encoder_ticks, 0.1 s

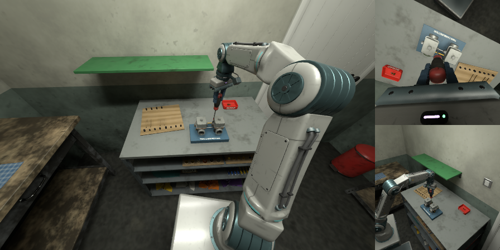R joints 17 24 36 82 -14 78 -20, 578 74 289, 1 1 -100, -62 78 0, 31. Torso joints 510. Camera 3 161 673, 69 9 -72, 13 -99 0
2241,2323,2452,2976,1892,2937,1824,31,510

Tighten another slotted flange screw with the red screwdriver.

2212,2308,2409,2985,1910,2925,2126,23,508
